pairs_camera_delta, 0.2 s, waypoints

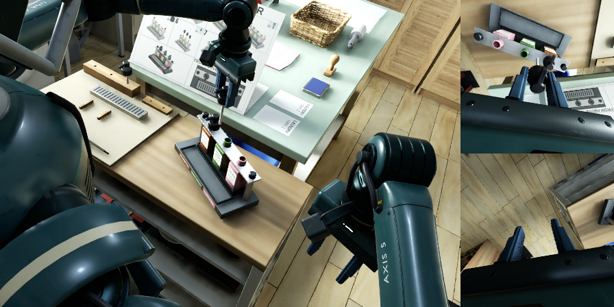R 147 158 542, -17 71 69, -65 -60 46, 46. L -13 -132 856, -15 70 69, -61 -62 49, 30. Base. Camera 1536, 16 -71 -69

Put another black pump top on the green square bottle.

R: position x=-1 y=-1 z=+0 rotation rx=-0.1 ry=+0.1 rz=+0.4 | L: position x=+23 y=+31 z=+0 rotation rx=-0.1 ry=+1.0 rz=+1.1 grip=-30 | base forward=+0 left=+0 turn_left=+0.0
